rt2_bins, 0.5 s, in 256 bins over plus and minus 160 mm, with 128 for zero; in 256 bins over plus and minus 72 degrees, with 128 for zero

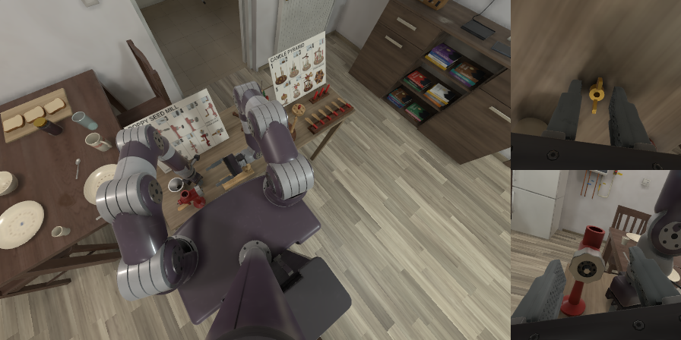R 295 -17 200, -1 100 -1, 89 1 46, 70. L 396 74 21, 0 0 -100, -90 -45 0, 32. Base. Camera -10 -32 911, 30 -20 -93, -56 -83 0

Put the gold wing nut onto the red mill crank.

0 128 128 128 128 128 128 64 128 127 124 128 128 128 255 128 128 128
